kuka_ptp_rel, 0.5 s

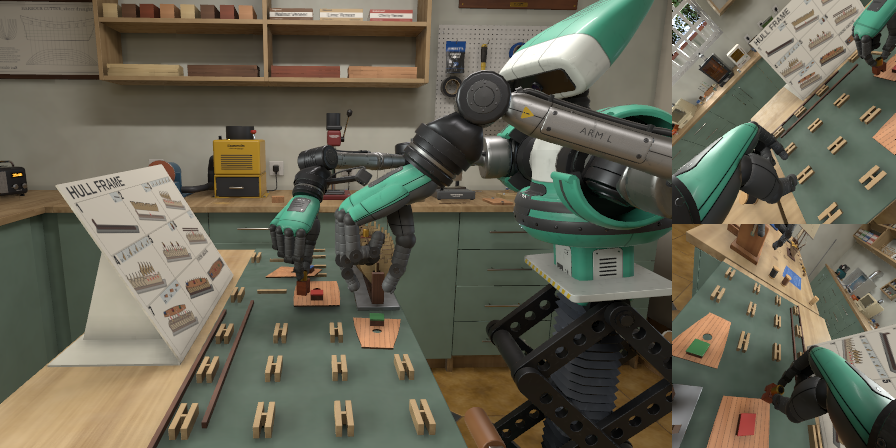R joints 94 -1 -84 55 96 -58 -23, 566 168 88, 2 -1 -100, 27 96 0, 3, tips 15 34 124, 16 58 125, 6 44 67, -10 40 59, -21 40 54. L joints 122 101 -98 110 88 -70 6, 440 470 172, 0 -1 -100, -100 6 0, 13, tips 15 -27 124, 15 -67 126, 7 -43 74, -10 -40 66, -22 -40 59. Torso joints 246. Base. Camera 442 970 335, 8 -98 -19, -100 -8 1

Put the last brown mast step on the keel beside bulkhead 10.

R: PTP_REL {A1 7.59, A2 23.39, A3 -3.95, A4 31.58, A5 -9.16, A6 0.09, A7 32.39}
R: GRIP(0.0)
R: SET_middle({middle_x 0.1, middle_y 0.1, middle_z -3.3})
R: SET_ring({ring_x 0.1, ring_y 1.1, ring_z -1.9})
R: SET_little({little_x -0.5, little_y 1.3, little_z -2.3})
L: PTP_REL {A1 0.00, A2 -0.03, A3 -0.02, A4 -0.11, A5 0.05, A6 0.02, A7 -0.08}
L: GRIP(12.4)
